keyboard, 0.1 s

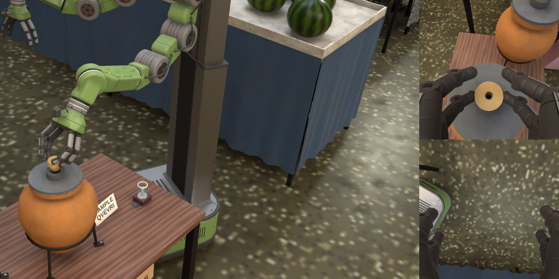R -719 1016 2134, -3 100 -6, -89 0 45, 126, tips 18 -74 147, 18 74 147, -18 74 147, -18 -74 147. L -356 947 1221, -35 73 -58, -86 0 51, 30, tips 19 23 146, 18 -23 146, -18 -25 147, -18 25 147. Base. Camera 1344, 6 56 82, 99 -10 0

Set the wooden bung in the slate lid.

L> f3 x1
